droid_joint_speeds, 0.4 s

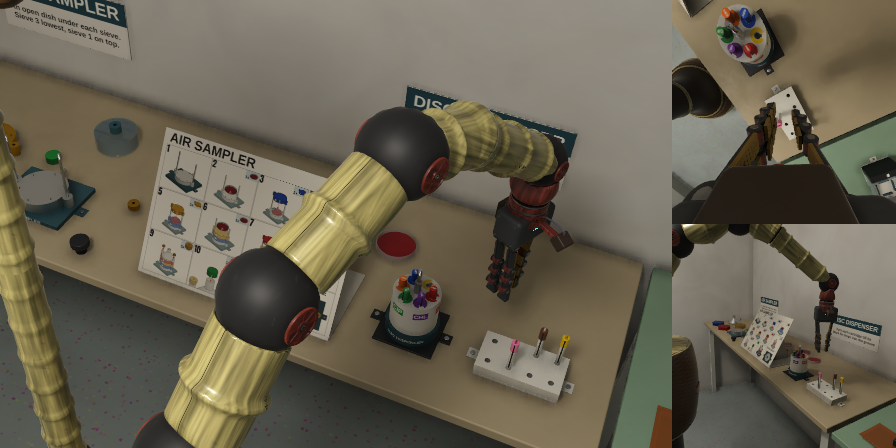R joints -1 35 22 69 1 54 -84, 735 22 979, 0 1 -100, 100 -8 0, 25. Torso joints 263. Base. Camera -258 -481 2105, 53 49 -69, 71 -70 5

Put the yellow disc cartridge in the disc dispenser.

[0.20, 0.19, -0.08, -0.21, 0.00, 0.08, 1.78, 0.81, 0.000, 0.000, 0.000, 0.000]
